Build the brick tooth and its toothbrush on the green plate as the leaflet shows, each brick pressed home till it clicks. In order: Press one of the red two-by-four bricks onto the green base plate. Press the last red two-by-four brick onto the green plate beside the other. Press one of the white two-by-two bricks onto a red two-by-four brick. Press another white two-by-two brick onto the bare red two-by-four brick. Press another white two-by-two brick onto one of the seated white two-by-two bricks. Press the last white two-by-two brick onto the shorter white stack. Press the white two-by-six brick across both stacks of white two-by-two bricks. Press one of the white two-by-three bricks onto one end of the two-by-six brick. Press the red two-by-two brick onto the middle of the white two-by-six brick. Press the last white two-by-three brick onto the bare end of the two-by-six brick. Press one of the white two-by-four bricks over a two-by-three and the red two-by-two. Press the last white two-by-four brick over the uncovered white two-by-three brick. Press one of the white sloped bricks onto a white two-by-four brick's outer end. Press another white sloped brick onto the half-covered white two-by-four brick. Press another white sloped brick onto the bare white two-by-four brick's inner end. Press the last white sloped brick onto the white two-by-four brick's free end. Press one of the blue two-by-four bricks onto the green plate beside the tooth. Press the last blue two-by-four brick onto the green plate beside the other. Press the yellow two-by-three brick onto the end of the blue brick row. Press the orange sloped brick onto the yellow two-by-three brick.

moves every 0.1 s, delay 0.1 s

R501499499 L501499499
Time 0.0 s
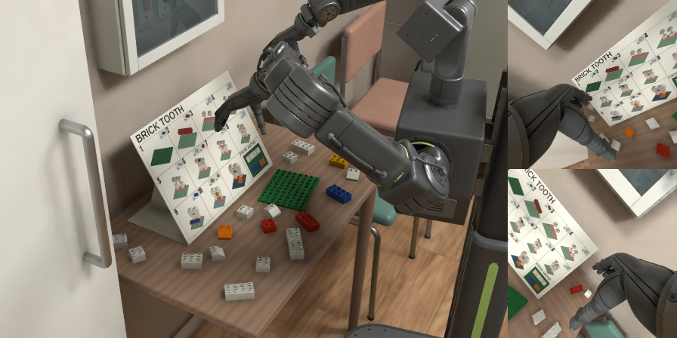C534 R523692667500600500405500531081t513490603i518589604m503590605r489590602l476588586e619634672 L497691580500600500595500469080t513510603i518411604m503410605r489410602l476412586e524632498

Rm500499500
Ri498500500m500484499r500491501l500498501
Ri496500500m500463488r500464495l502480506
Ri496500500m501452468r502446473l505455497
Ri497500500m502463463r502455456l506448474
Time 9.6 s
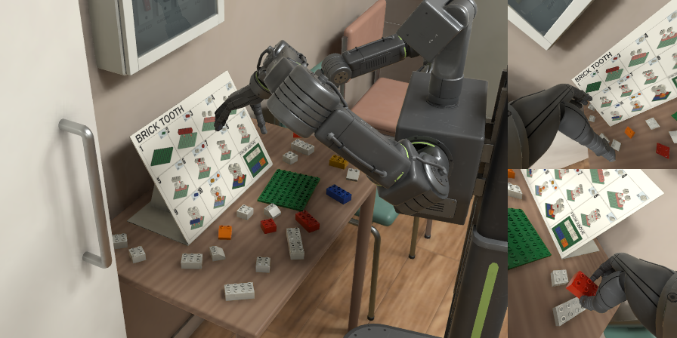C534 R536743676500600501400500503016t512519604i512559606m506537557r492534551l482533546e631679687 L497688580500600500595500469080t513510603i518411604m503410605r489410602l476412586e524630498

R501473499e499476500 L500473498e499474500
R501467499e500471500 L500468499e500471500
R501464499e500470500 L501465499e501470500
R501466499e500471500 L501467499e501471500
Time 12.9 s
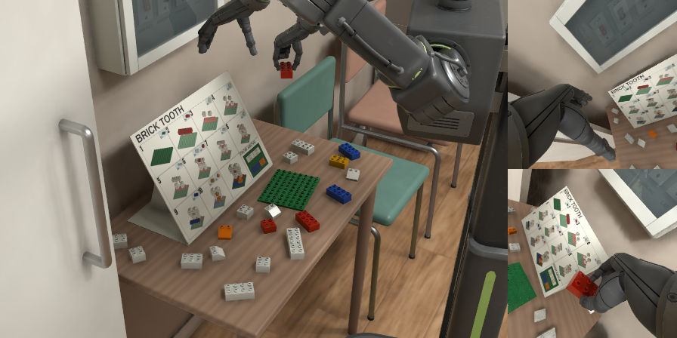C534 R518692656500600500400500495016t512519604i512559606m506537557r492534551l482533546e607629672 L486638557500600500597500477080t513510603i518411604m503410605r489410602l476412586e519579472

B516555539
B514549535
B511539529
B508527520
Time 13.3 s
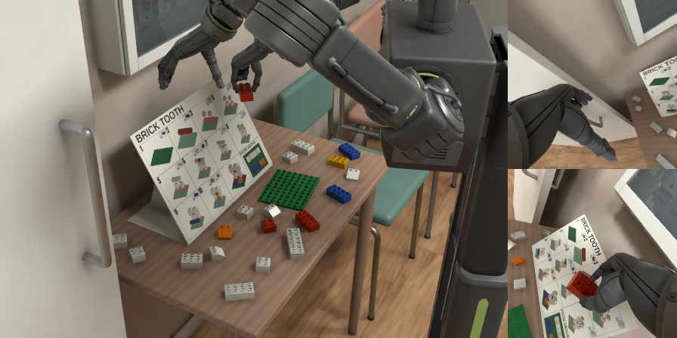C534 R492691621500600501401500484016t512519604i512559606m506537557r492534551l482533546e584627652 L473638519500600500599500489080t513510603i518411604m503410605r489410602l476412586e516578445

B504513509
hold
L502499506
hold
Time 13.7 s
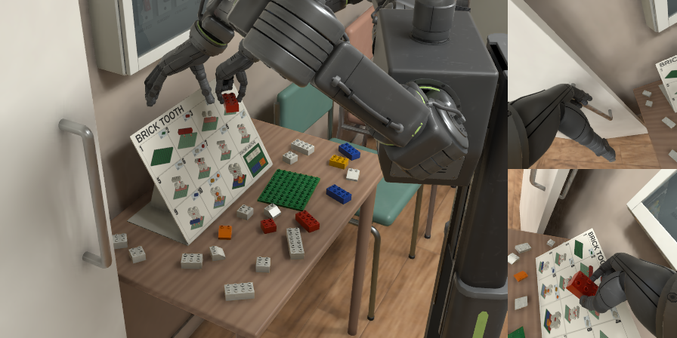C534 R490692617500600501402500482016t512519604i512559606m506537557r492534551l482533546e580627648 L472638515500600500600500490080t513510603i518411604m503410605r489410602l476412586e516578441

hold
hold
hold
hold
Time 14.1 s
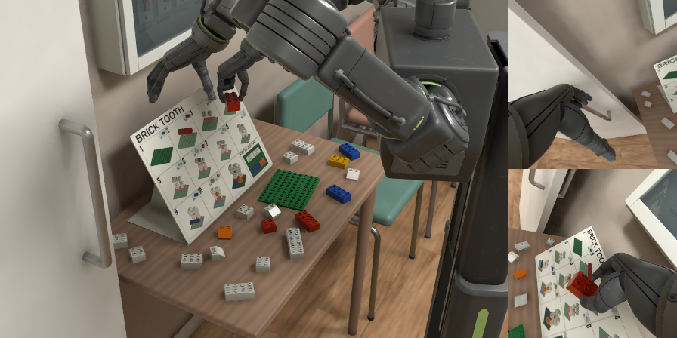C534 R490692617500600501402500482016t512519604i512559606m506537557r492534551l482533546e580628648 L472638516500600500600500490080t513510603i518411604m503410605r489410602l476412586e516579441

hold
R507495502500501500500
R513494502500503500500
R524504503500508500500
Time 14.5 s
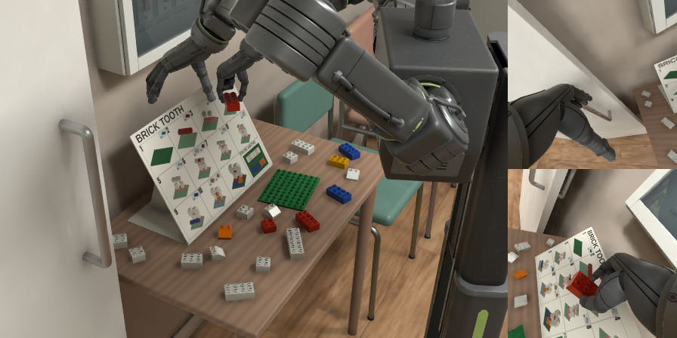C534 R491691618500600500401500483016t512519604i512559606m506537557r492534551l482533546e581625648 L472638516500600500600500490080t513510603i518411604m503410605r489410602l476412586e516579441

R532521504500512500500
R534541505500515500500
R531557505500516500500
R526567504499517500500
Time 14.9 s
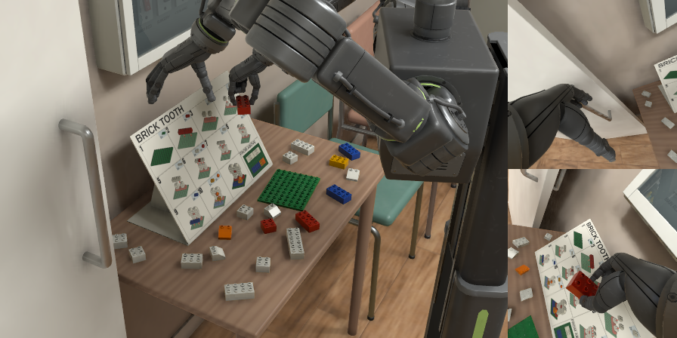C534 R500699620500600501400500496016t512519604i512559606m506537557r492534551l482533546e584621648 L472638516500600500600500490080t513510603i518411604m503410605r489410602l476412586e516579441

R523572503500517500500
R521573502500516500500
R522572501500516500500
R523571502500516500500
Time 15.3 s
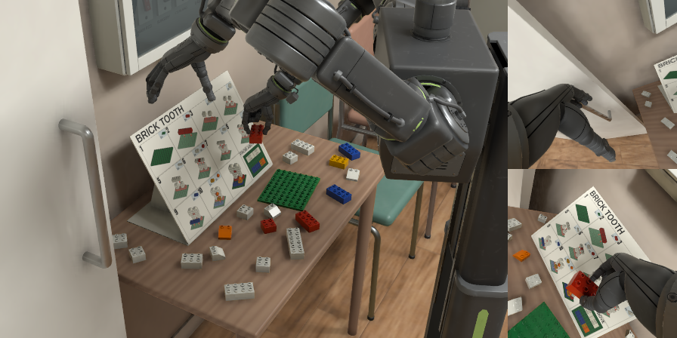C534 R507722621500600500401500514016t512519604i512559606m506537557r492534551l482533546e581634648 L472638516500600500600500490080t513510603i518411604m503410605r489410602l476412586e516579441

R524570503500516500500
R523566503501514500500
R521559503501512500500
R516547501501509500500
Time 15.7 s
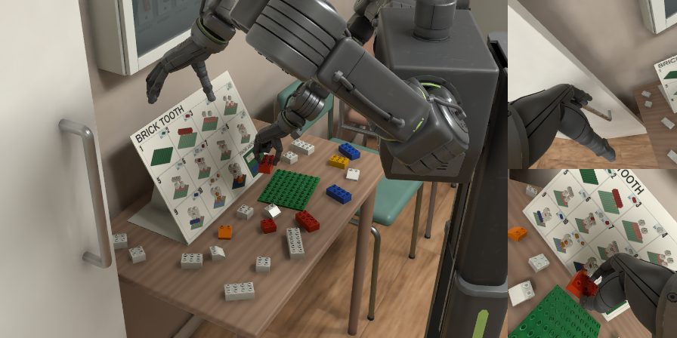C534 R514745622500600500405501531016t512519604i512559606m506537557r492534551l482533546e579649646 L472638516500600500600500490080t513510603i518411604m503410605r489410602l476412586e516579441

R511535500 L501500498
R506524500500503501500
R503516500
hold
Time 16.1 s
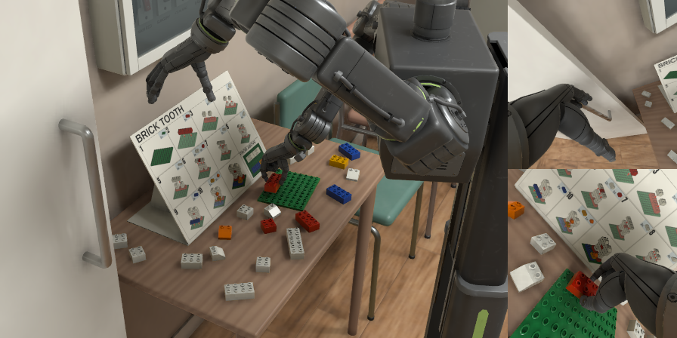C534 R517757623500600500407500537016t512519604i512559606m506537557r492534551l482533546e579657643 L472638516500600500600500490080t513510603i518411604m503410605r489410602l476412586e516579441

R501503499
hold
hold
hold
hold
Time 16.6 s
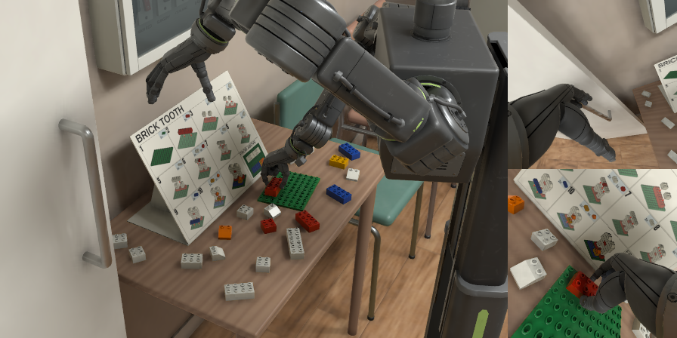C534 R517759623500600500407500537016t512519604i512559606m506537557r492534551l482533546e579657643 L472638516500600500600500490080t513510603i518411604m503410605r489410602l476412586e516579441

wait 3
R501499498502500500500
R501499496503500500500
R501499496503499500500
R501500497
R501501499
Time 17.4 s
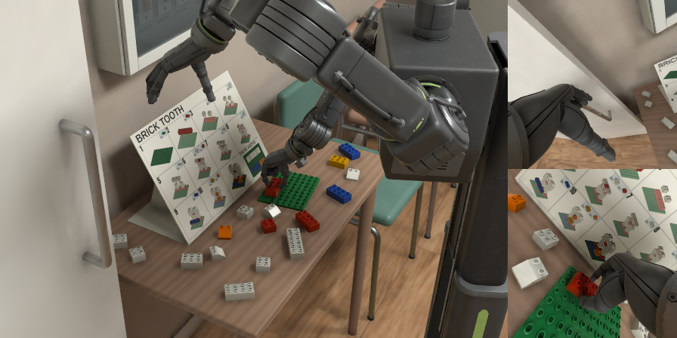C534 R517759622500600502407499537016t512519604i512559606m506537557r492534551l482533546e579658643 L472638516500600500600500490080t513510603i518411604m503410605r489410602l476412586e516579441

R501503499
R501503499
hold
R501501499
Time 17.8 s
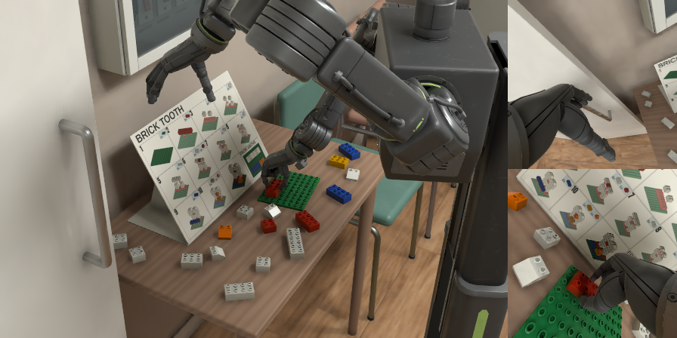C534 R518760622500600503407499536016t512520604i512559606m506537557r492534551l482533546e579659643 L472638516500600500600500490080t513510603i518411604m503410605r489410602l476412586e516579441

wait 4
R501504499t501516497i502482495r500501499l500501500
R501508499t503530490i505469487m500500499l500501499
R501512499t505542479i508459476m500500498r500501498
R501515499t506542479l500501498
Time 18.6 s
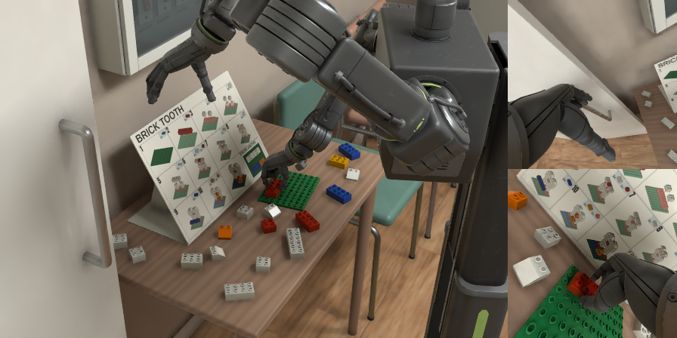C534 R517761622499600503407498537014t512521604i513558605m506537556r492534550l482534545e579660642 L472638515500600500600500490080t513510603i518411604m503410605r489410602l476412586e516579441

R501515500m500500498r500501498
R501512500t506541479i508460478m500500498r500501498l500501498
hold
hold
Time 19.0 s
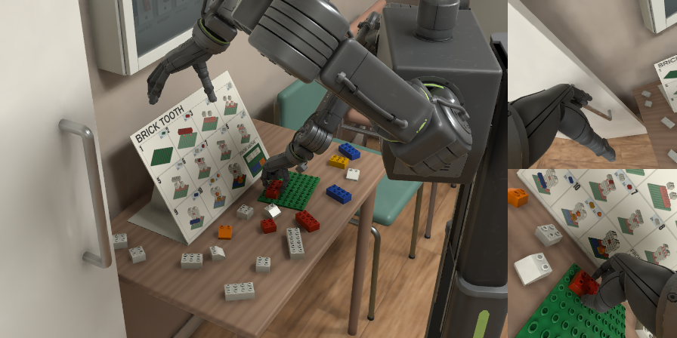C534 R518762622499600503407498537013t511522604i512559604m506537554r492535548l482535543e579661642 L473638515500600500600500490080t513510603i518411604m503410605r489410602l476412586e516579441

Rm500501499r499501499
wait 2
R500505500t503522493i504477493
R500501500t500499500i500499500m500499500r501499500
R500500500i500501500
R501499500t500499500i500502500
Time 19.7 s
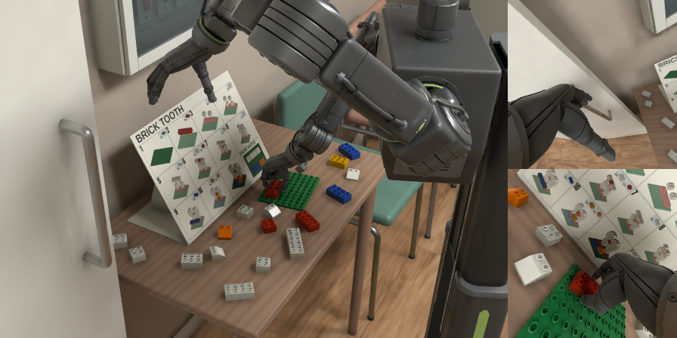C534 R517761622500600503407499537016t511520604i512560605m506537553r492536547l482535543e579661642 L472638515500600500600500490080t513510603i518411604m503410605r489410602l476412586e516579441

R501497500t501500500i500502500
R502494499t500499500i500503500
R501488499t501490500i500510501m500500504r500500501l500499502
R502482497500498500500t501489500i500510500m500500505r500499505l501498503
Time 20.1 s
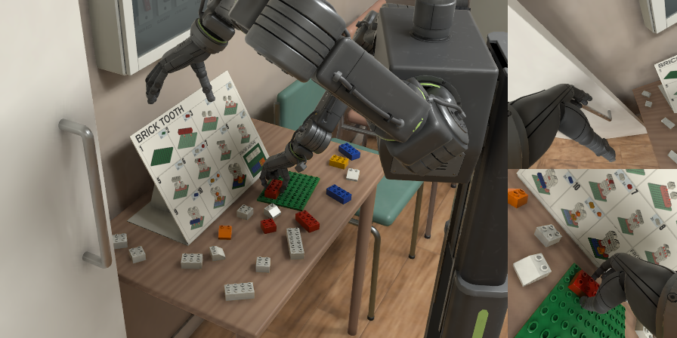C534 R518761622500600503407499536019t511518604i512563605m506537553r492535547l482535543e579659642 L472638516500600500600500490080t513510603i518411604m503410605r489410602l476412586e516579441

R508475487500490500500t501491500m500499506l501498505
R517472473500480500500i501501500m500500505l500500503
R525475459499469500500m500500504l500500503
R531482450499461500500r499500502
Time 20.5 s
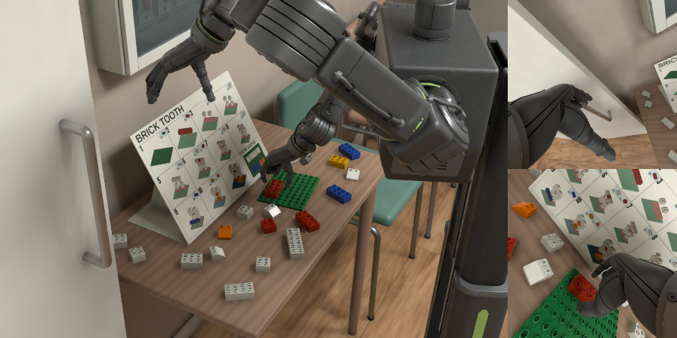C534 R520753617500600503403499524033t512508604i512571605m506536560r492534552l482533548e581652645 L472638516500600500600500490080t513510603i518411604m503410605r489410602l476412586e516579441

R534491445499457499500i500499500
R535500444499456499500l500500501
R533509447498458499500r500500502l500500501
R529515453498463499500
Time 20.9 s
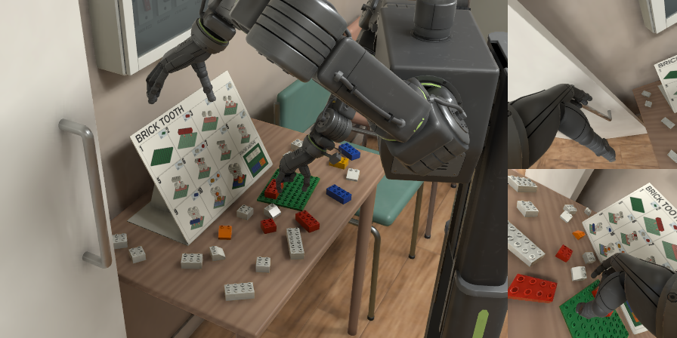C534 R531750601499600502402500478033t512508604i513570605m506536562r491534554l482533549e582651645 L472638516500600500600500490080t513510603i518411604m503410605r489410602l476412586e516579441

R521518466499473499500e496517495
R513518480499484500500e495516495
R506513491e496511496
R503507496
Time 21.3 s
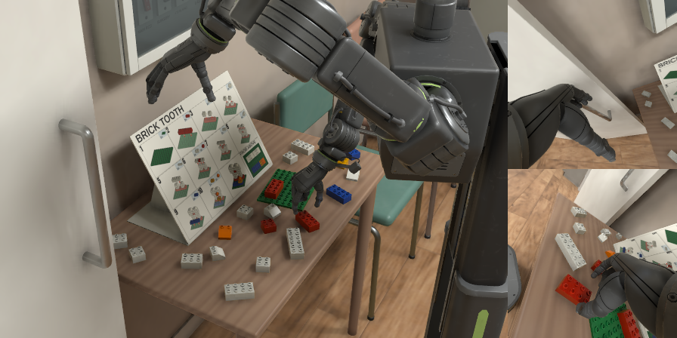C534 R537756590500600500413500451033t512508604i513570605m506536562r492534555l482533550e581656644 L472638516500600500600500490080t513510603i518411604m503410605r489410602l476412586e516579441

hold
hold
R501500499
hold
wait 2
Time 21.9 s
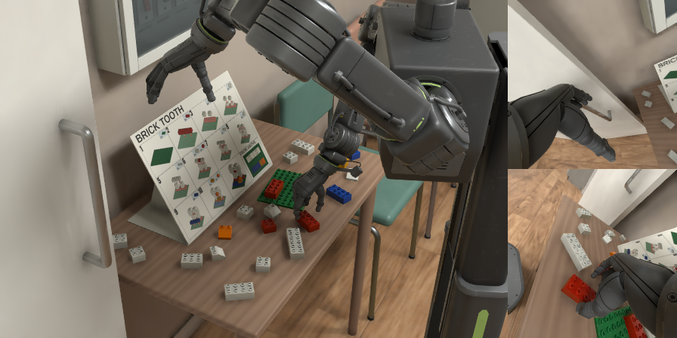C534 R537757590500600500413500450033t512508604i513570605m506536562r492534555l482533550e581656643 L472638516500600500600500490080t513510603i518411604m503410605r489410602l476412586e516579441

hold
R500500500
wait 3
R501505499t500504500i500497500
R502510499t500506500i500495500
R503513499i500495500
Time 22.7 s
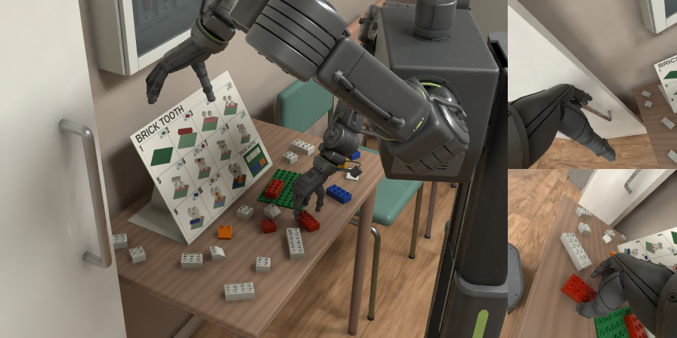C534 R537758590500600500413500450030t512509604i513569605m506536562r492534555l482533550e581657643 L472638516500600500600500490080t513510603i518411604m503410605r489410602l476412586e516579441

R502513499t500505500i500495500
Rt500504500i500495500
R501505499t500504500
Ri500496500
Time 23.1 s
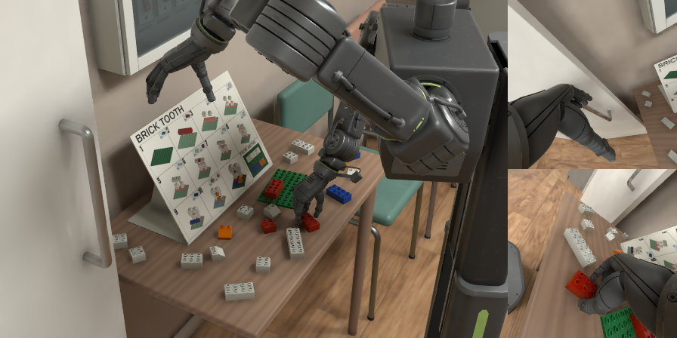C534 R538762590500600500413500450021t513516604i513562605m506536562r492534555l482533550e582660642 L472638516500600500600500490080t513510603i518411604m503410605r489410602l476412586e516579441

Rt501515497i502485497m500500499r500500498l501500499
Rt500501500i500498500m500500501r500499500l501500500
Rt501506499i501494499m500500499r500500499l500500499
Rt501509499i501491498m500500497r500500498l500500498
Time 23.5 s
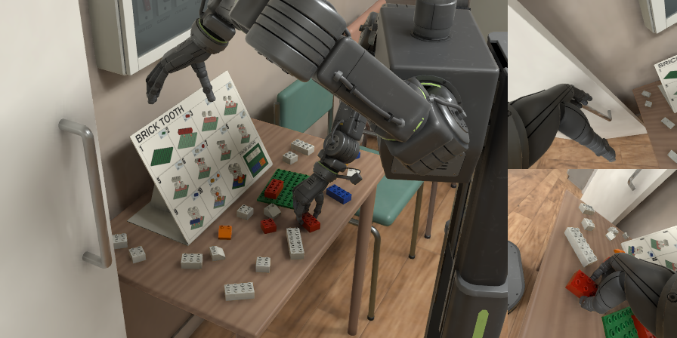C534 R538762590500600500413500450017t513518604i513559605m506536562r492534555l482533549e582660642 L472638516500600500600500490080t513510603i518411604m503410605r489410602l476412586e516579441

Rt501506499i501494499m500500497
Rt500505499i500495499m500500497r500500498l501500498
Rt500504499i500496499m500500497r500500498l501500498
R501495500
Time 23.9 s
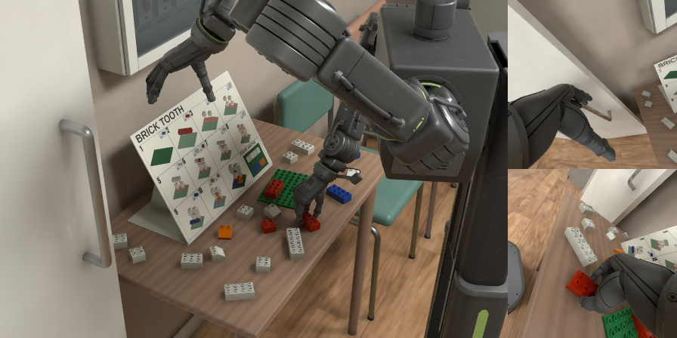C534 R538762590500600500413500450017t513518604i513559605m506536558r492534552l482533547e582660642 L472638516500600500600500490080t513510603i518411604m503410605r489410602l476412586e516579441

R500488501m500501499r500501498l500501499
R498480509500505500500l500501499
R494473521500512500500
R490471537500521500500
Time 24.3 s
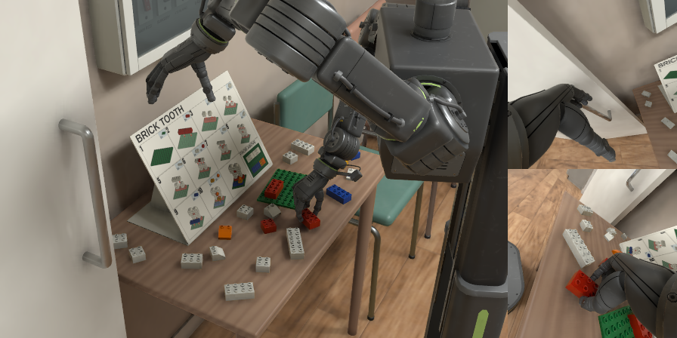C534 R537757592500600500411500455017t513518604i513559605m506537557r492535550l482534546e582655644 L472638516500600500600500490080t513510603i518411604m503410605r489410602l476412586e516579441

R486474551500528500500
R484481560500532500500
R482487565500535500500
R481493566501536500500
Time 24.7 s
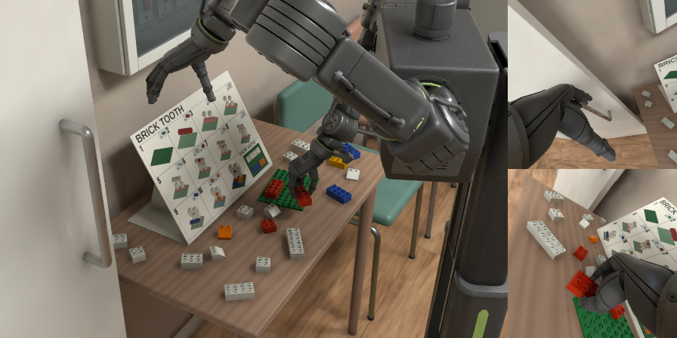C534 R533751608500600500402500481017t513518604i513559605m506537557r492535550l482534545e583645647 L472638516500600500600500490080t513510603i518411604m503410605r489410602l476412586e516579441

R481497567501537501500
R482503564501535501500
R485510557501531501500
R488516543501524500500
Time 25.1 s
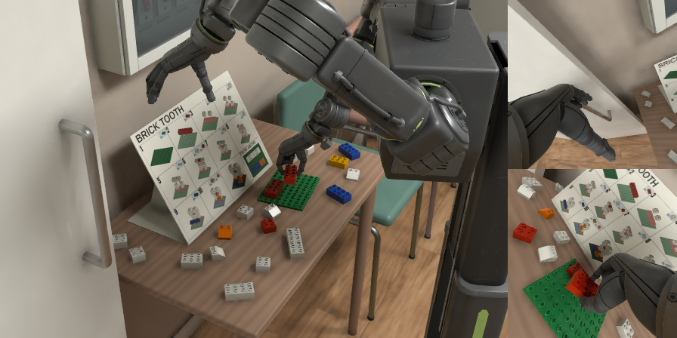C534 R526751629500600500402500521017t513518604i513559605m506537557r492535550l482534545e582644647 L472638516500600500600500490080t513510603i518411604m503410605r489410602l476412586e516579441

R493520528501515500500
R496520514501508500500
R499516505
R500511501
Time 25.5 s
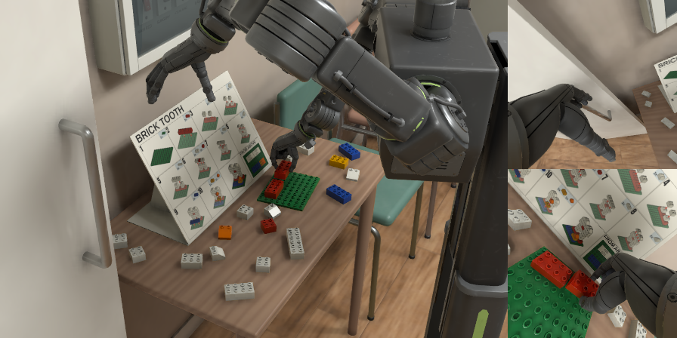C534 R524757639500600500407500538017t513518604i513559605m506537557r492535550l482534545e582650646 L472638516500600500600500490080t513510603i518411604m503410605r489410602l476412586e516579441

hold
hold
hold
hold
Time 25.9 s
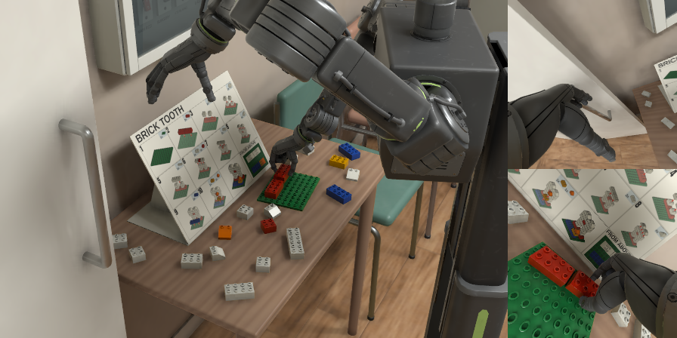C534 R524759639500600501407500538017t513518604i513559605m506537557r492535550l482534545e582652645 L472638516500600500600500490080t513510603i518411604m503410605r489410602l476412586e516579441

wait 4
R500499497
R499500495
hold
R500501497
R500502498
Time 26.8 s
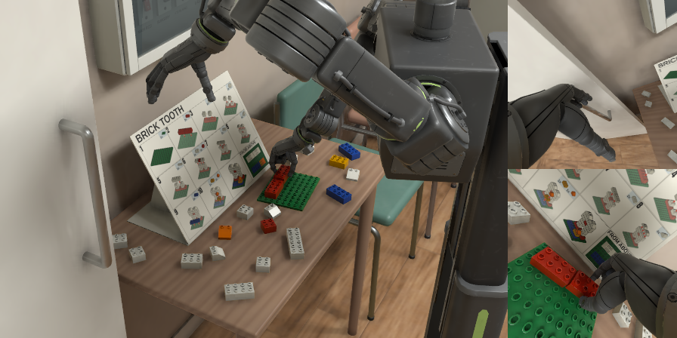C534 R523759638500600501408500538017t513518604i513559605m506537557r492535550l482534545e582652645 L472638516500600500600500490080t513510603i518411604m503410605r489410602l476412586e516579441

R501502499
R501502499
R501502499
hold
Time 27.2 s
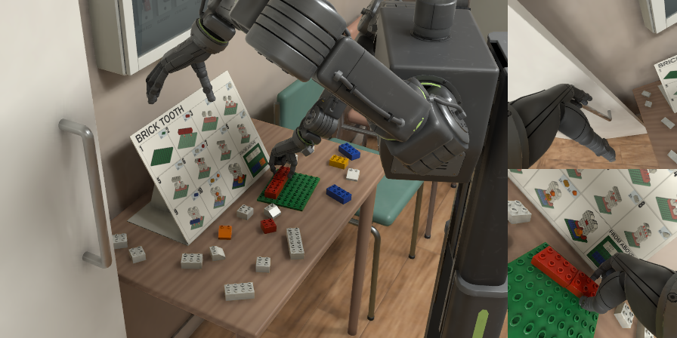C534 R523760638500600501407500538017t513518604i513559605m506537557r492535550l482534545e582653645 L472638516500600500600500490080t513510603i518411604m503410605r489410602l476412586e516579441

R501501499500499500500
hold
hold
R501500500
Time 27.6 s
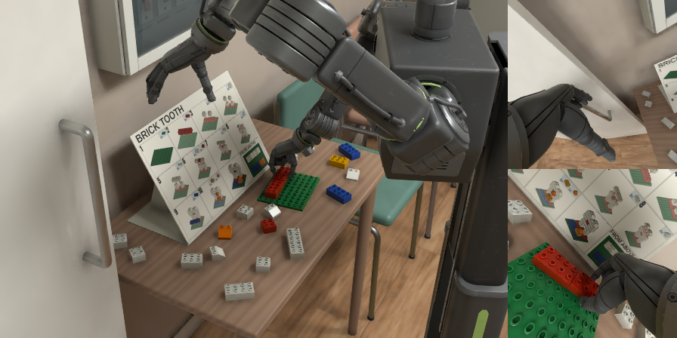C534 R523760638500600500407500537017t512518604i513559605m506537557r492535550l482534545e582653645 L472638516500600500600500490080t513510603i518411604m503410605r489410602l476412586e516579441

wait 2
R501504500t502515497i502486497
R501508499t503528490i504472489
R501512499t505540481i507462480m500500498r500501499l500500499e495510497
R501515499t505540480i506463479r500501498l500500498e496513496
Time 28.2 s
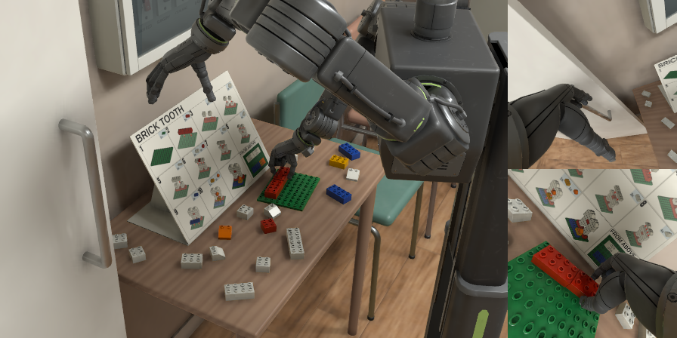C534 R523762638500600501407499537015t513520604i514557605m506537556r492535550l482534545e581654644 L472638515500600500600500490080t513510603i518411604m503410605r489410602l476412586e516579441

R501514499t505539481i505462479m500500498
R501512500m500500498r500501498
Rl500501499
hold
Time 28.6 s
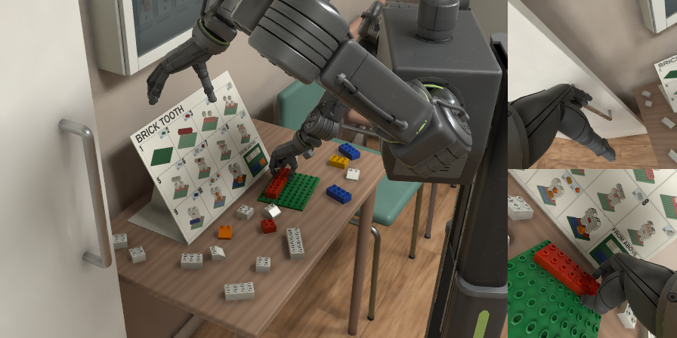C534 R523762638500600501407499537014t513521603i513558605m506537554r492536548l482535543e581655644 L473638515500600500600500490080t513510603i518411604m503410605r489410602l476412586e516579441

hold
R500506500t502521494i503478493
R500501500t500499500i500499500l500499500
R500500500i500501500
R501499500t500499500i500502500
R501498500t500499500i500502500
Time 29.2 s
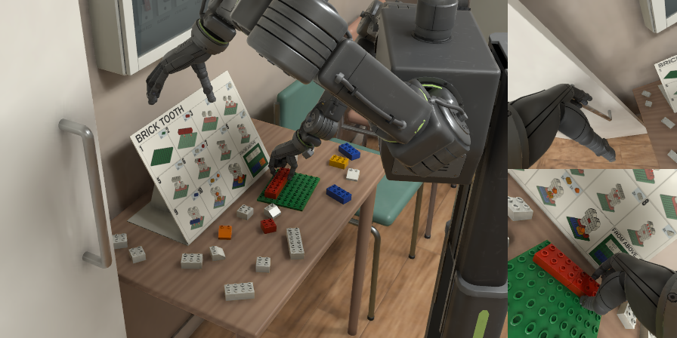C534 R523762638500600500407500537017t513519603i513559605m506537554r492536548l481534543e581654644 L472638516500600500600500490080t513510603i518411604m503410605r489410602l476412586e516579441

R501495499t500498500i500503500
R501488499t500491500i500510500m500499503r500498502l500500501
R499481496t500489501i500512501m500500505r500499503l501499504
R491474484500502501500t500492501i500508501m500500505r500497504l500500504
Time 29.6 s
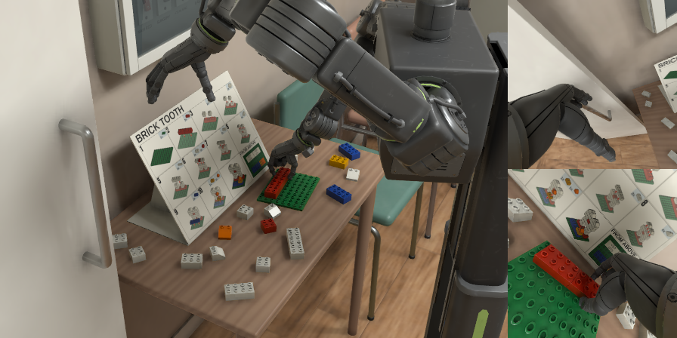C534 R523760638500600501407500537025t512514603i513565605m506537555r492535548l481534544e581652645 L472638516500600500600500490080t513510603i518411604m503410605r489410602l476412586e516579441

R480471468500504501500i500502500m500500505r500499505l500499503
R470475452500505500500m500500504
R463481441500506500500r500501503l500500501
R460490435500506499500t500501500r500500502l501500503
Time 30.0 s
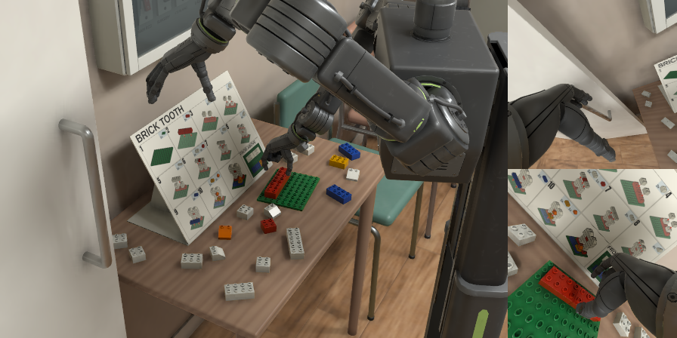C534 R516752628499600501409499541033t512508604i513570605m506537561r492534554l481533547e579653645 L472638516500600500600500490080t513510603i518411604m503410605r489410602l476412586e516579441

R458498434499507500500e473548479
R461507437499506500500e469551473
R465514444500505500500m500500501
R475517459500504500500
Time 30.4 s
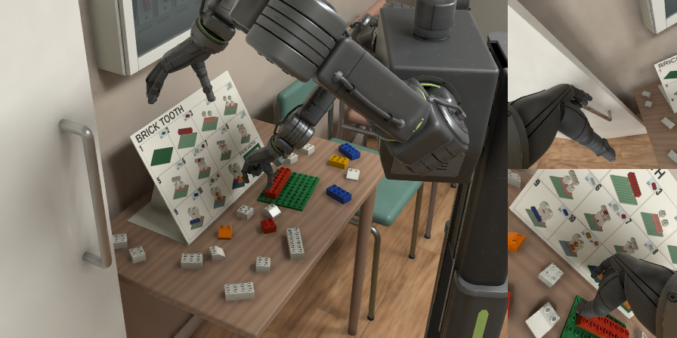C534 R502752605500600500412500548032t512508604i513570605m506537562r492534555l482533550e570668637 L472638516500600500600500490080t513510603i518411604m503410605r489410602l476412586e516579441

R486517475
R494512488
hold
hold
